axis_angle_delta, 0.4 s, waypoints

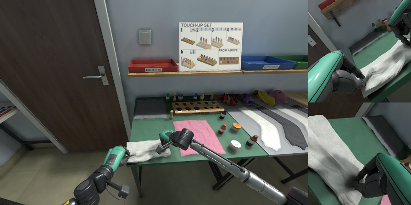R 477 -57 755, 0 0 -100, 89 45 0, 0, tips 15 40 124, 17 53 126, 6 44 73, -10 40 64, -21 39 58. L 410 131 782, 45 -20 -87, -88 10 -47, 0, tips 15 -39 125, 17 -52 126, 6 -45 63, -10 -43 56, -22 -41 51. Base. Head 0 28. Camera 153 0 1298, 81 0 -59, 0 -100 0

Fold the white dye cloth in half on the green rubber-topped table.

right position: 0.0 -0.1 -0.2; rotation: -0.61 0.77 -0.18 0.2; thumb: 0.0 0.0 0.0; index: 0.0 0.1 0.0; middle: 0.0 0.0 0.0; ring: 0.0 0.0 -0.1; little: 0.0 0.0 0.0
left position: -1.5 -0.3 -0.4; rotation: -0.05 1.00 0.00 2.1; thumb: 0.1 -1.9 -0.6; index: 0.3 1.7 -0.6; middle: 0.0 0.0 0.0; ring: 0.0 0.0 0.0; little: 0.0 0.0 0.0
base: 0.0 0.0 0.0
